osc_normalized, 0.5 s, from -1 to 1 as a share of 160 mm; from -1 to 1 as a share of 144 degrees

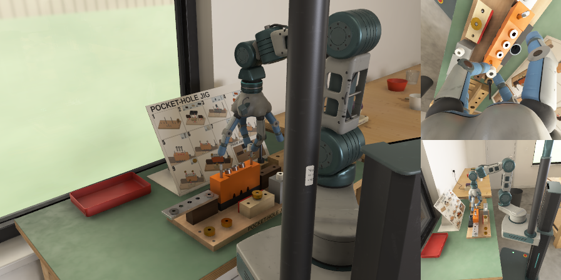R 444 26 159, 0 0 -100, 99 14 0, 15, tips 0 -16 157, 97 0 156, 0 18 157, -99 0 155. Base. Camera -545 454 609, 89 -27 -37, -31 -95 -4

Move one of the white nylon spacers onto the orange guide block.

[-0.009, -0.003, -0.051, 0.000, 0.000, 0.000, 0.99, 0.000, 0.000, 0.000, 0.000, 0.000, 0.000, 0.000, 0.000, 0.000, 0.008, 0.000, 0.003, 0.000, 0.000, 0.000]
